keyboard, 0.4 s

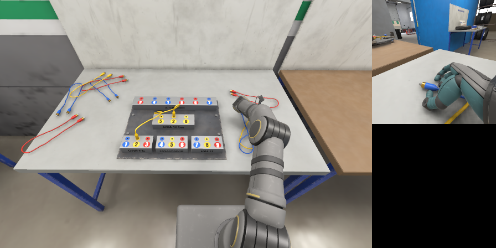R 430 651 521, 69 67 28, 38 0 -93, 18, tips 14 18 91, 14 61 91, 5 36 63. Base. Head 0 50. Camera 651, 0 77 64, 100 0 0

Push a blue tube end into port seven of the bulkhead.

> x7 thumb 1 5 -1 index 0 -4 0
